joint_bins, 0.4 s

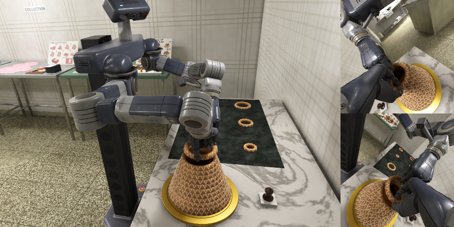R joints 80 96 -85 67 131 -101 -93, 403 -440 195, 1 1 -100, 6 100 1, 1, tips 15 36 124, 16 60 125, 7 44 65, -10 41 58, -22 41 53. L joints -38 88 -58 32 79 -72 -28, 408 -344 197, -1 0 -100, 7 100 0, 1, tips 15 -36 125, 16 -59 126, 6 -44 65, -10 -41 59, -21 -41 53. Torso joints 578. Base. Camera 461 -1017 617, -21 88 -43, 98 21 -5

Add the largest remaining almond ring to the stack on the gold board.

128 128 128 120 126 123 121 0 128 128 128 128 128 128 128 128 128 128 128 128 128 128 128 116 133 128 109 129 130 121 0 128 128 128 128 128 128 128 128 128 128 128 128 128 128 128 128 128 128 128
